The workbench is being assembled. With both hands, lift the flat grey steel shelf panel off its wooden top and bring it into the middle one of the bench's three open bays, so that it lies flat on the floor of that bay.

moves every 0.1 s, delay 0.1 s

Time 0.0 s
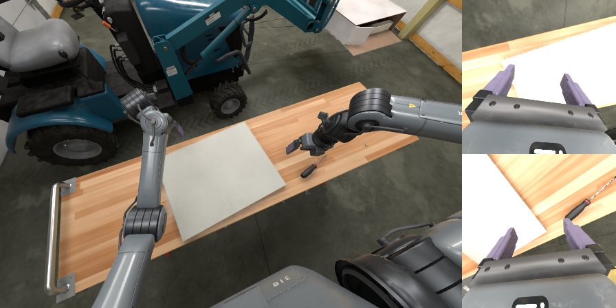C565 R570644317488599512599512499094e638551274 L434642337505599512600495499094e439618250

hold
Re499496500
Re497489501
Re496484501
Re494485502
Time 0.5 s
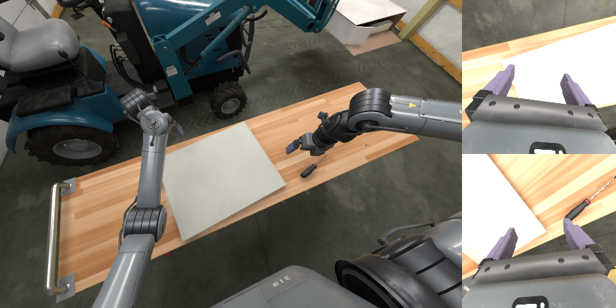C565 R570644317488599512599512499094e637549274 L434642337505599512600495499094e439618250

R500501500499501500500 L500502499501501501500
R499502501499502501500 L501503498502503503500
R498504502498503502500e498497502 L501505496503505505500
R497506502497504503500e496496504 L501507495504508506500
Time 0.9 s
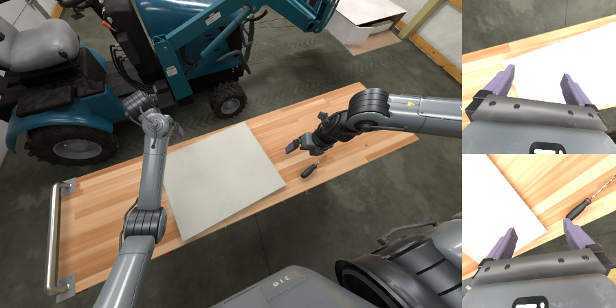C565 R569644317488599511599512498094e635545275 L434643337503599514600497497094e439619249

R496507502496505504500e497500504 L501510494505510508500
R495508503496505505500 L501510492507511510500
R495509504497505505500 L501511491507512511500
R495509504497506505500 L501511490507513511500
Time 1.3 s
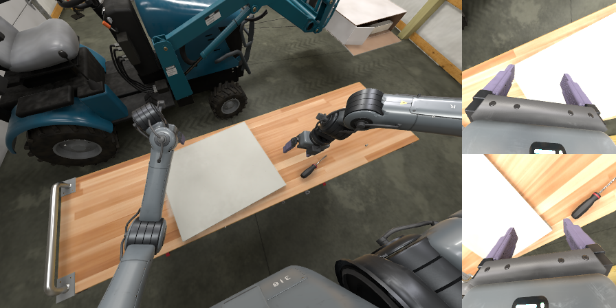C565 R567648319482598507598519489094e634545277 L434647334492597524597513481094e437626242

R494508505498506505500 L500511490507513511500
R494508504498505505500 L500510489507513511500
R494508504499504506500 L500509489507513510500
R495507505499504506500 L500509488507513510500
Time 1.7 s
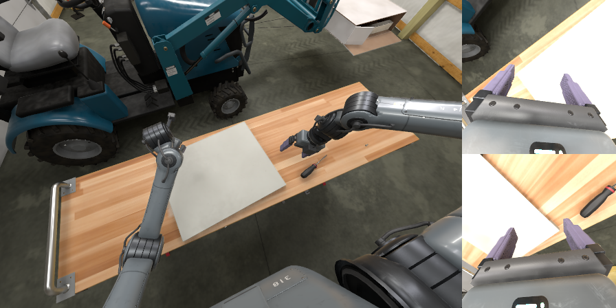C565 R565651320475597505595525481094e634548278 L434652329482591536588531464094e434634231

R496507505500504506500 L500509487506513511500
R495507505501504506500 L498508487506512511500
R495507505501503506500 L498508486506513511500
R495507506501502506500 L498508485506514510500
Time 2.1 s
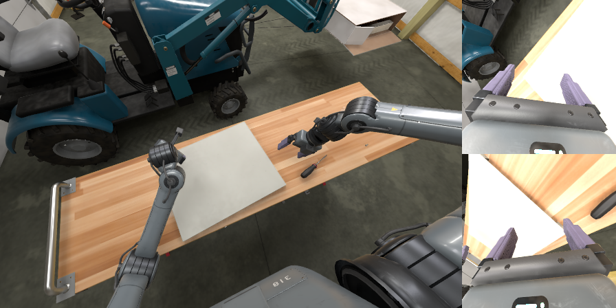C565 R563654322467594507591533476094e637553276 L434655324477585548575547454094e430640219

R495507505502502506500 L498507485506513510500
R495507505502502506500 L498506485507513510500
R495506505503502506500 L498506484506514510500
R496506505503501506500 L499506483506514510500
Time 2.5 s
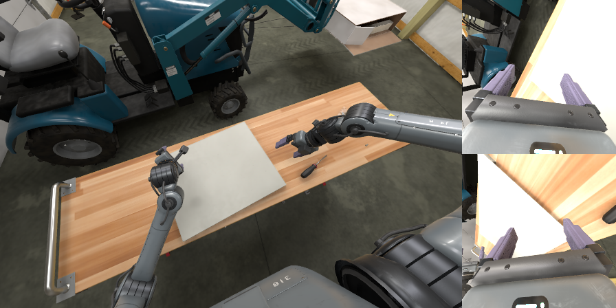C565 R561658325458590510586543474094e639558275 L433658317475575562553564444094e428645204

R496506505504500507500 L498506483506514510500e502506459
R495506505504500507500 L497506483506514510500e502503458
R495506504504500507500 L497505481506514510500
R496506505505499507500 L498505481506514509500
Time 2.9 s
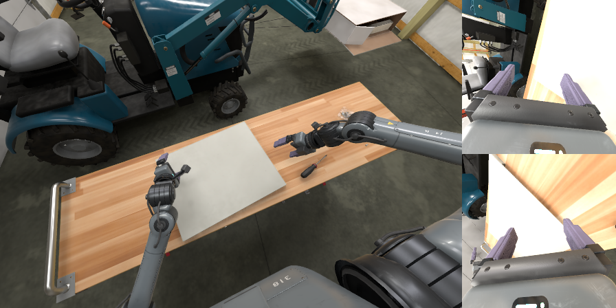C565 R559660327449585515581553476094e641565271 L432661309479565573530575442094e429648186

R495506504506499507500 L497506480505515509500
R495506504506498507500 L497505480505515509500
R495505504506498508500 L497505479505515508500
R497505504506497508500 L498505478506516508500
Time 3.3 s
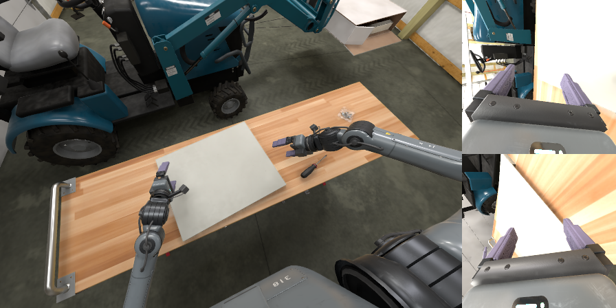C565 R557663329440577521576563483094e644575265 L431663300488556582506583444094e427646168

R496506503506497509500e502512491 L498505476505516508500
R495505503507496509500e501511493 L497505476505516507500
R496505502508496508500 L497505476505516506500
R496505502508495509500 L496504473505516506500
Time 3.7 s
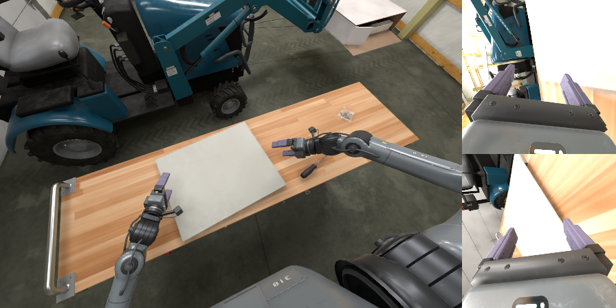C565 R555665330429566525567574494094e645581261 L430665290503549587483586452094e416637154

R496505501508494509500 L496504472505517506500
R495504501508494510500 L496505472505517505500
R495504501508494510500 L495505472504516505500
R496505500508494509500 L495504472504515504500
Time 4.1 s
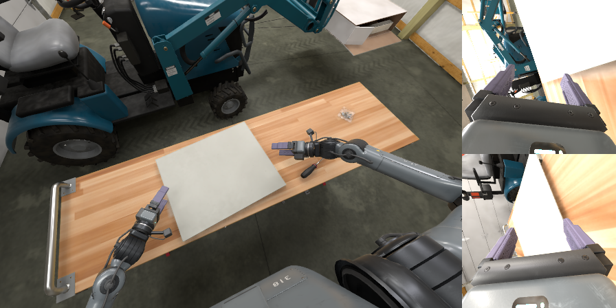C565 R553667331420554526557582507094e644589257 L428667279519544588467587464094e405624143

R497503500507494507500 L496503477504512503500
R498502500506496505500 L497502482503509502500
R500501500504497504500 L499502489501506501500
R500502499 L499502494500504501500
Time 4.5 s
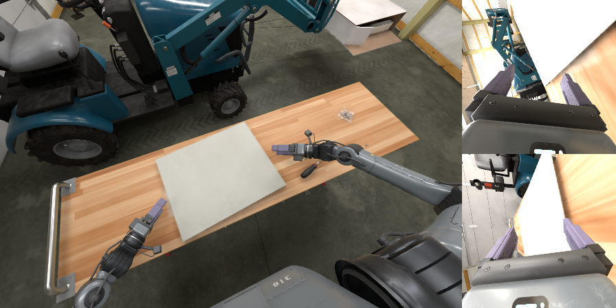C565 R552668331412541524546586521094e642596256 L426668268534540585457587476094e399613138

L499500498
R500500501500500500500
R500500500
hold
R500501500500500501500 L500501500
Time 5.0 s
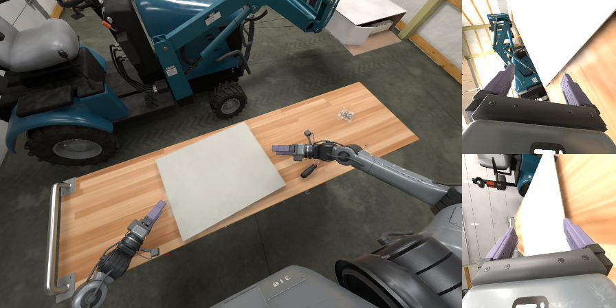C565 R552668331411540523545586523094e642597256 L426669267536541584455587477094e397611138

R500504500499500502500 L500504500501500498500
R500509500498500503500 L500509500502500496500
R500516500497500505500 L501516501503500495500
R499519500496500508500 L502520501504500493500
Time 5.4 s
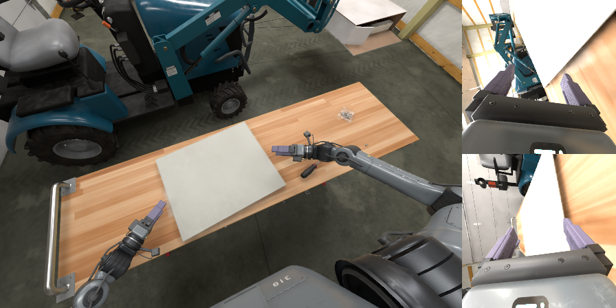C565 R552671331410538522542588521094e641600255 L426670267537538585458588478094e398613138

R497519499496500509500 L503519502505500492500
R494515498496500508500 L504515504504500491500
R490509497496500508500 L507509507504500492500
R488504497496500508500 L510504509504500492500
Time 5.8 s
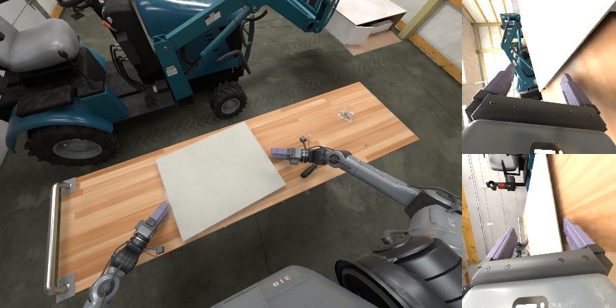C565 R550678330406528520531594516094e635610256 L427678268541528587469594484094e403620141

R487502497496500507500 L511502509504500493500
R488500498497500506500 L509500508503500494500e505509508
R491500498498500504500 L506500506502500496500e502505506
R496499499497500503460 L503498503501500496460
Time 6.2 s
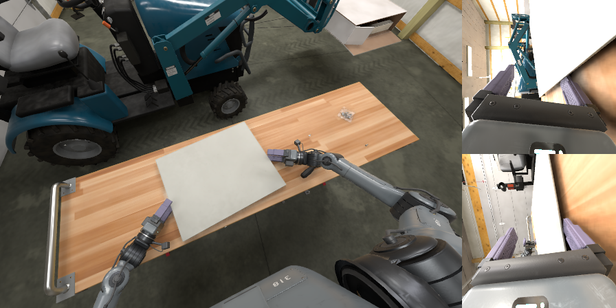C565 R545679329404519519521597511094e631615256 L431680271543519588478597489094e407626144

R500495501496501503460 L500495500500500494460
R503492503494501504460 L497492500500500493460
R502490504493500504500 L495489501499500492500
R502491506492500503500 L495490502498499491460
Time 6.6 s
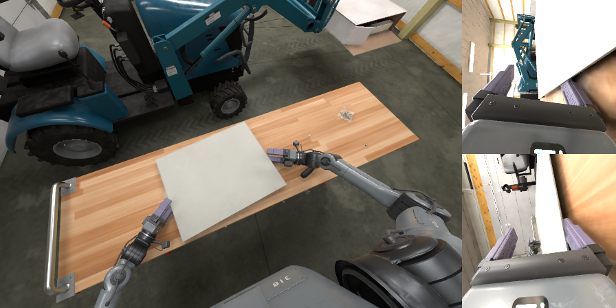C565 R544678329403514519515599504094e630617255 L432678272545515588487599490092e407627145

R501493505491500503460 L496492502498499491460
R501495504491501503460 L497494502498500491460
R501497503492501503460 L497497501498499491460
R501497502493501503463 L498498501498499493461
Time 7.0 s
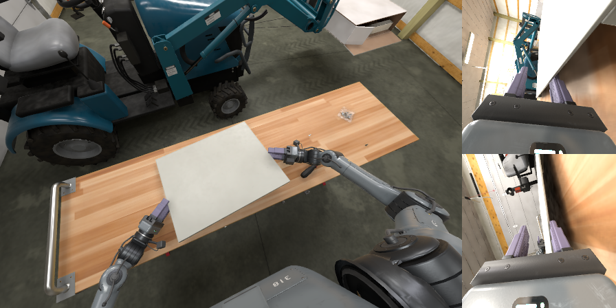C565 R545676331402512517511599492044e630617256 L430676272546512588499599487046e408627145

R501498501495501501500 L500499500497500495500
R500499501496500499500 L499499500497500497500
R500498501498500498500 L499498501498500499500
R500497501499500499500 L499497501499500500500
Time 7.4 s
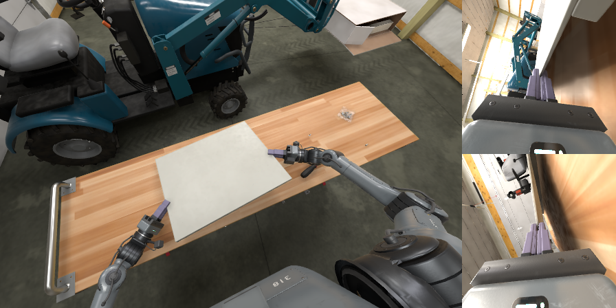C565 R545676331402513517510598481004e630617256 L430676272546513588510598481003e408627145

hold
L500500500
hold
hold
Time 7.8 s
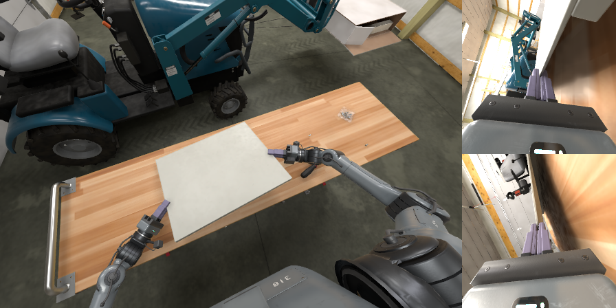C565 R545675331402514517510598480004e630617256 L430675272546513588510597480003e408627145

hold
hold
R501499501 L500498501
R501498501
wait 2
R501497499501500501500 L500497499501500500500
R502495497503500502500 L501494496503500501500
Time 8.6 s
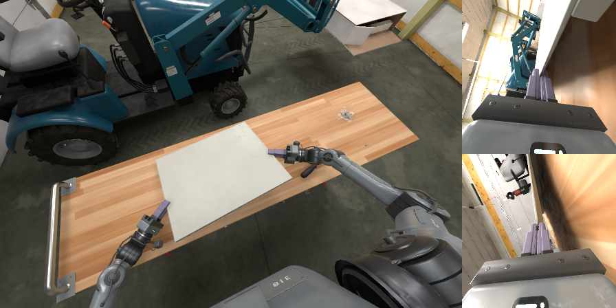C565 R546675331402514517510597480004e630617256 L430675272546513588510597480003e408627145

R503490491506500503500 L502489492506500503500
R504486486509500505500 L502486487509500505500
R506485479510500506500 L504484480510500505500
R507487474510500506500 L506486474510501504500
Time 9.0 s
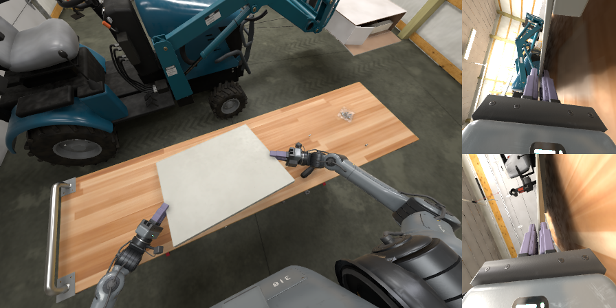C565 R547671326402508518506599488012e632616252 L431671267546509588505599487012e409625141

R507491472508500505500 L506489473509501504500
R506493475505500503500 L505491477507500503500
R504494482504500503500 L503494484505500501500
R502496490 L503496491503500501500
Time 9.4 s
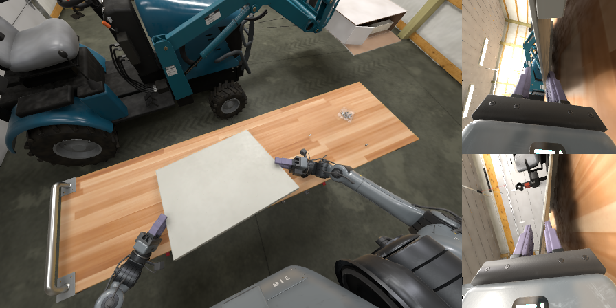C565 R550668314402502519501600498028e637612242 L434667256546502589500600497034e410619132

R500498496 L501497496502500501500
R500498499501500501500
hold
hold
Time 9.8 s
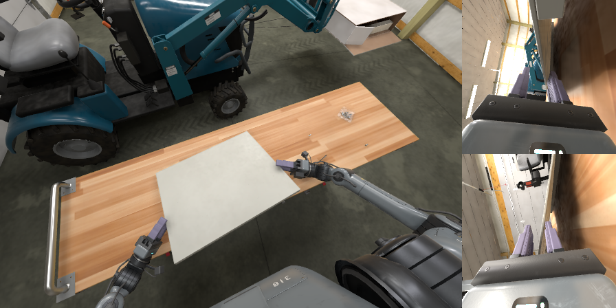C565 R550667312402500519500600499027e638612240 L434667254546502589499600499038e411617130

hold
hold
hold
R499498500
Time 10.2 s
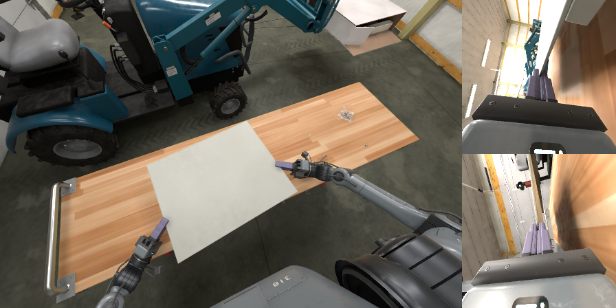C565 R550668312402501519501600498004e638612240 L434667254546502589500600498003e411617130

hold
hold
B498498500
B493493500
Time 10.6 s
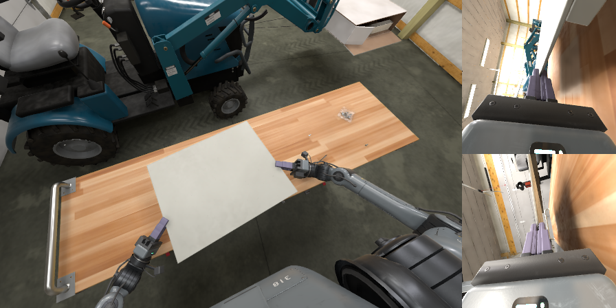C565 R550668312402501519501600498004e638612240 L434667254546502589500600498003e411617130

L501498501 B485486499
B476478499
R502496500 L503497500 B469471499
B463465499
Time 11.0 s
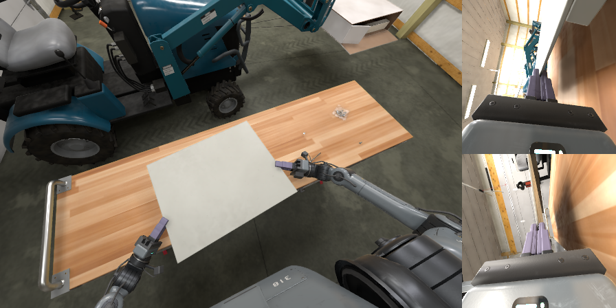C565 R550668313402501519500600498004e636612241 L434667255546502589500600498003e409617131

B459461499
B455458498
R500498500 B453456498
B452455498
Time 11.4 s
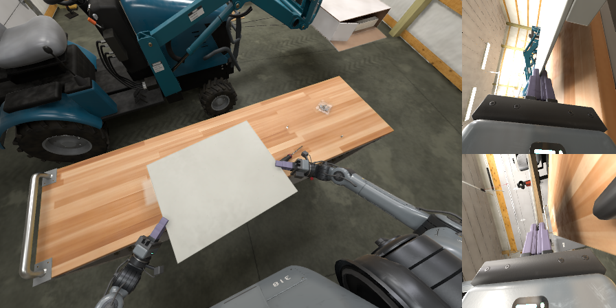C565 R550667313402501519501600498004e635611242 L434667254546502589500600498003e408617131

B453456499
B456458499
B459461499
B464466498
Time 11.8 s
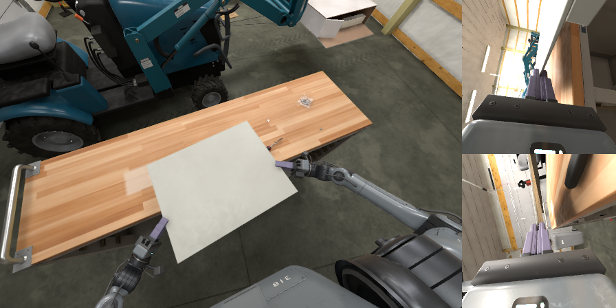C565 R551667312402501519501600498004e635611241 L434667254546502589500600498003e408617131

B470472499
B476478499
B484485500
B492492500
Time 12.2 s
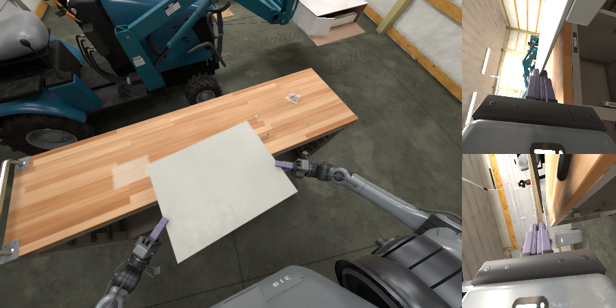C565 R551667312402501519501600498004e638611240 L434667254546502589500600498003e411617130

hold
hold
hold
hold
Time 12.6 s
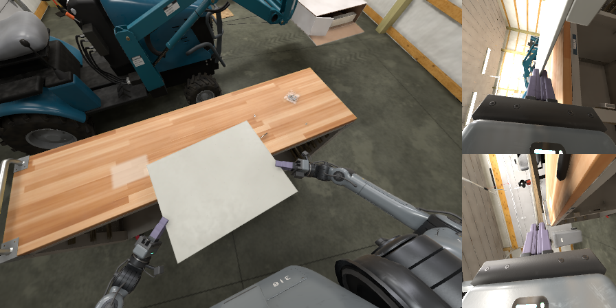C565 R550667312402501519501600498004e638611240 L434667254546502589500600498003e411617130

R501499500500500500500 L500499500500500500500
R501500497 L500500498
R502501492503500501500 L501502494503500501500
R505505484505501503500 L503505487506501503500
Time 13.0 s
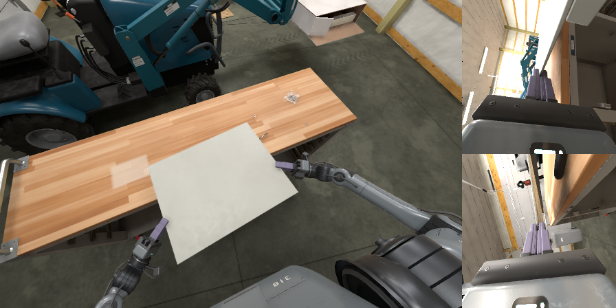C565 R551668311402502519502600496004e638611240 L434667253547503588501600496003e411616130

R507509476505501503500 L505509480505501502500
R509514466504501502500 L506514473504502502500
R511516460504502502500 L507517469504502502500
R512518457505502502500 L508518466504502502500
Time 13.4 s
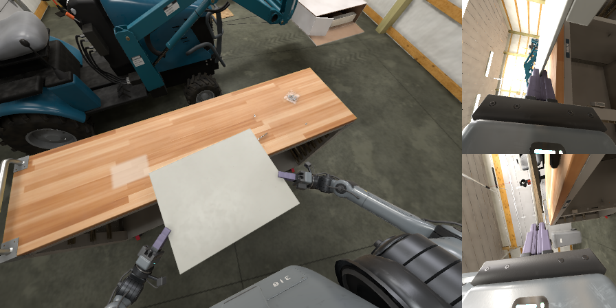C565 R554673299402499521499600502004e639610234 L436673243548499587499600502003e412615127

R512518457505502502500 L508518465504502502500
R512518457505502502500 L508519466505502502500
R512518457504502502500 L508519466504502502500
R512517458504502501500 L508519467504502501500
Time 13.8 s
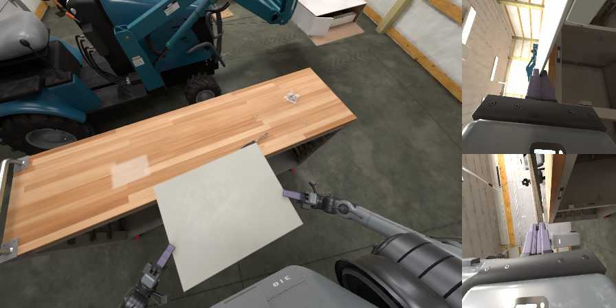C565 R559682279403495524497600507004e640609225 L440682228551496586497600507003e412613126

R511516460503502500500 L508521469503502500500
R510513466502502498500 L507526474502502498500
R507509474500501495500 L506531480500501495500
R504504483498501492500 L505536486497501492500
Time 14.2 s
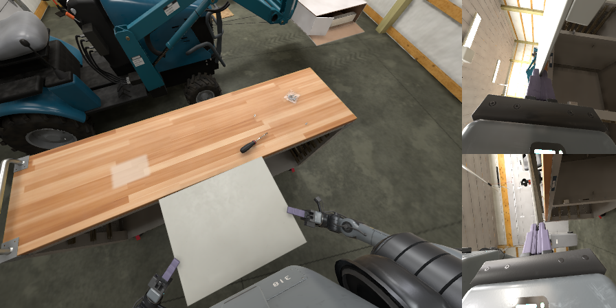C565 R564689262404498527500600509004e640609218 L443693214554493584500600509003e412615128

R501499490496501489500 L504539491496501490500
R499497495497500490500 L504536495496500490500
R498497498498500492500 L504529498497500492500
R498497500499500495500e504490497 L502519499499500495500
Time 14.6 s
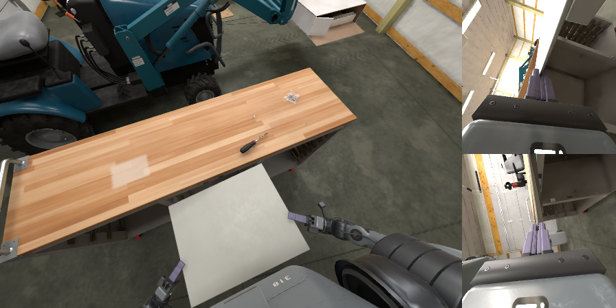C565 R564690258405516528517599500004e643600215 L445710210553491584516599500003e415627138

R498497500500499497500 L501511499500499497500
hold
L500499501
hold
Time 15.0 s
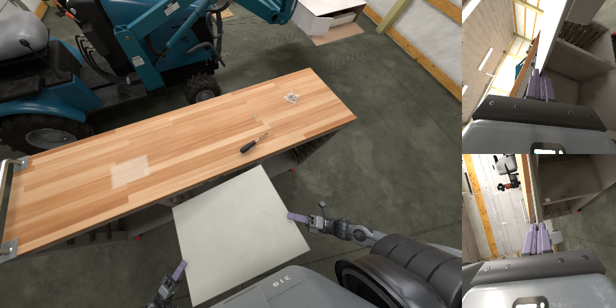C565 R564690258406522527522598497004e645597215 L446715209553491584522598497003e417632144

hold
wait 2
R500498500503499501500 L499499502
R499498500
hold
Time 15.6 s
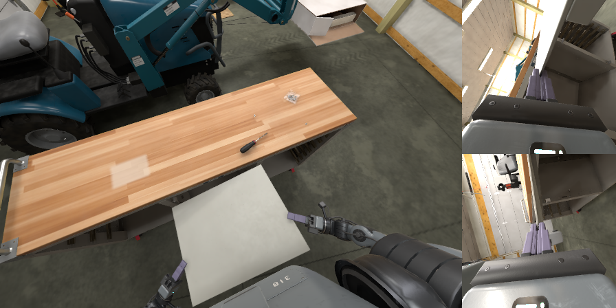C565 R564690258406521527522598498004e645597215 L445715210553490584521598498003e417633144

R500498500
L500498501502499501500
hold
R499499500 L500499501
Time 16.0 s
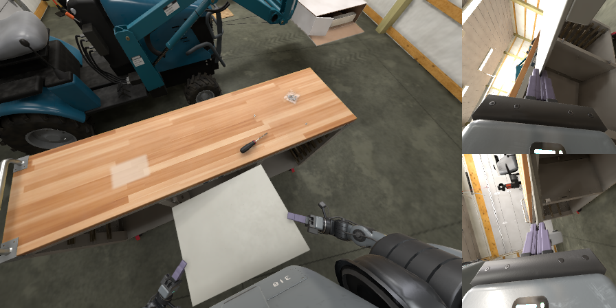C565 R564690258406521527522598498004e645597215 L445715210553490584521598498003e417633144

R499501500 L500501501
R500504500e500505499 L500504501e500504497
R500507500e501508499 L500508502e500508495
R500510500e501511501 L500511501e500513497
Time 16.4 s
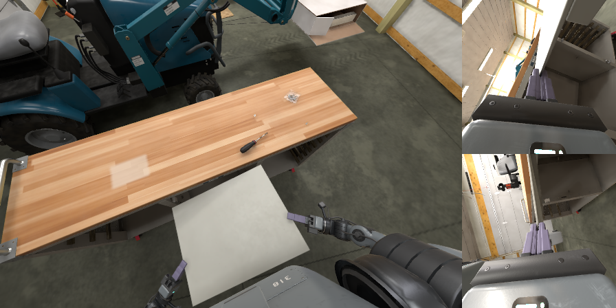C565 R564690258406521527522598498004e644597214 L445715210553490584521598498003e417632145

R500513500e501514501 L500513501e500516499
R499517501e501518501 L500516502e500519499
R499520500e501520501 L500519501e500521500
R500522500e500522501 L500522501e501523502
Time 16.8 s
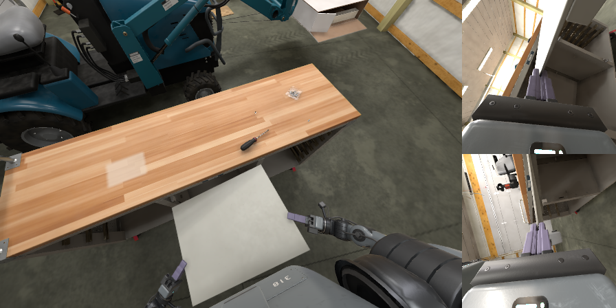C565 R564690258406521527522598498004e644596214 L445715210553490584521598498003e417631144

R500524500e499524501 L500525501e502525506
R500522501e499522502 L500523502e502524504
R500519501e501519501 L500519502e500520500
R500519500e501519501 L500519501e500520500
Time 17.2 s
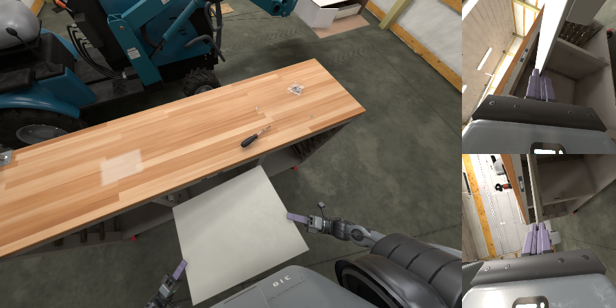C565 R564692258406521527522598498004e644599214 L445717210553490584521598498003e418634146

R500519500e501519501 L500519501e500521500
R500519500e501519501 L500519502e500520499
R499517501e501518501 L500517502e500519498
R499518500e501519501 L500518501e500520499
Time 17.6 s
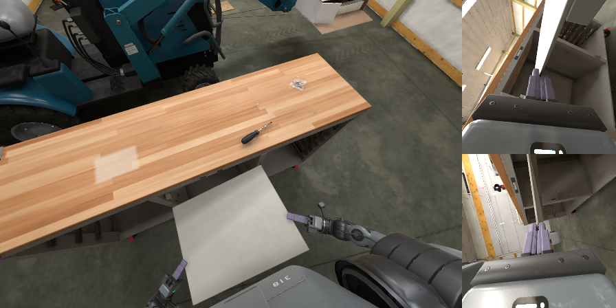C565 R564692258406521527522598498004e644598214 L445717210553490584521598498003e418633146

R499519500e501520501 L500519501e500521500
R500519500e501519501 L500519501e500520499
R500519501e501519501 L500519501e500520500
R500519500e501519501 L500519501e500520500
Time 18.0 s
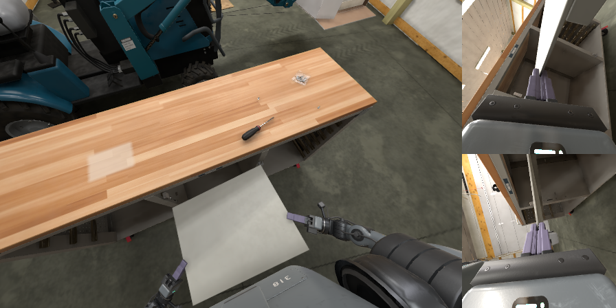C565 R564692258406521527522598498004e644598214 L445717209553490584521598498003e418633146

R500518500e501518500 L500518502502499501500e499520499
R500518500e501519500 L500519501e500521500
R499519501e501519501 L500519501e500520499
R500520501e500520501 L500519502e500521500
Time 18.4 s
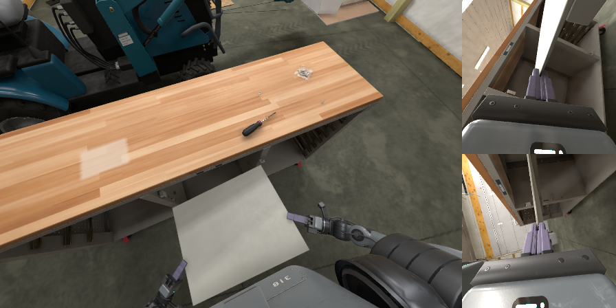C565 R564692258406521527522598498004e644599214 L445717209553490584521598498003e418634146

R500519501e501519501 L500519502e500520500
R500518500e501518500 L500518502e499520499
R499518500e501519501 L500519501e500520499
R500519500e501519501 L500519501e500520500
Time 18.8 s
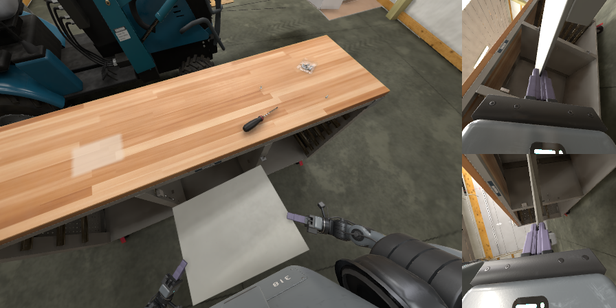C565 R564692258406521527522598498004e644599214 L445717210553490584521598498003e418634146

R500518500e501518501 L500518501e500519499
R500518501e501519501 L500518502e500520500
R499519501e500520501 L500520501e500521501
R499518501e501519501 L500518502e499520500
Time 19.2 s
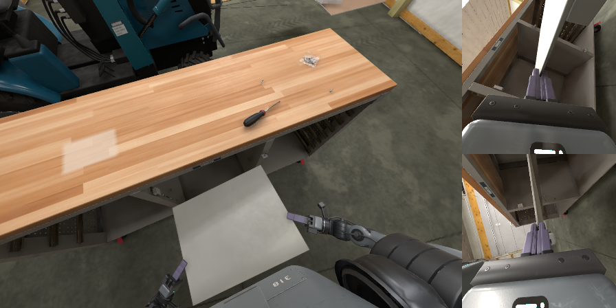C565 R564692258406521527522598498004e644598214 L445717210553490584521598498003e418633146

R500518500e501519501 L500518501e499520499
R500519500e501519500 L500518501e499520499
R500520500e500521501 L500520501e500521500
R500519500e501519501 L500519501e500520500
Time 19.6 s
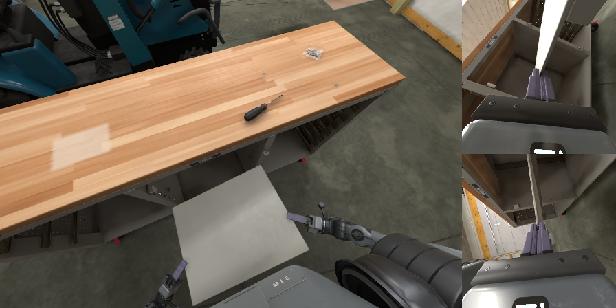C565 R564691258406521527522598498004e644597214 L445716209553491584521598498003e418633146

R500519501e501519501 L500519502e500520500
R499519501e501519501 L500519502e499520500
R499519500e501520501 L500519501e499521501
R500519500e501519501 L500519501e499520500
